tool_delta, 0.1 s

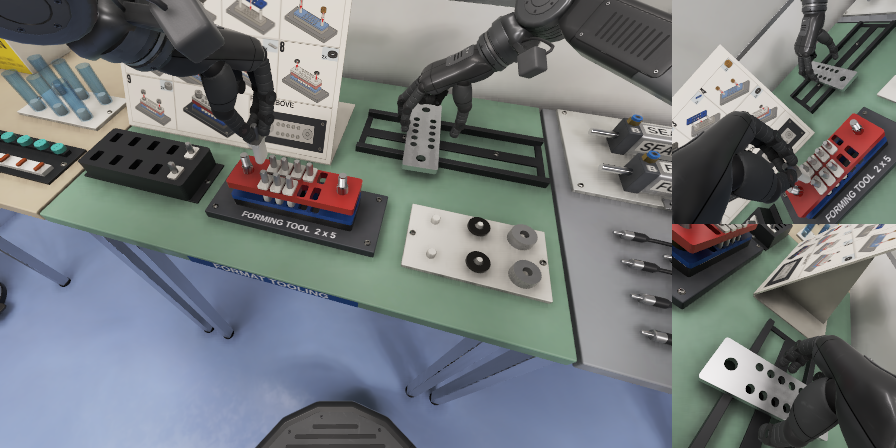R 171 354 468, 0 100 0, -96 0 28, 72, tips 15 3 124, 24 90 125, 6 90 125, -10 40 66, -22 39 60. L -99 233 306, 4 100 7, -52 8 -85, 1, tips 15 -38 124, 24 -54 125, 6 -55 125, -10 -41 60, -22 -40 55. Camera 396, 0 82 58, 100 0 0

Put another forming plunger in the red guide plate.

R500500500500500500499t500500500i500500500m500500500r500500500l500500500 L537491507500500500499t500497499i499503499m500502499r500500500l500500500
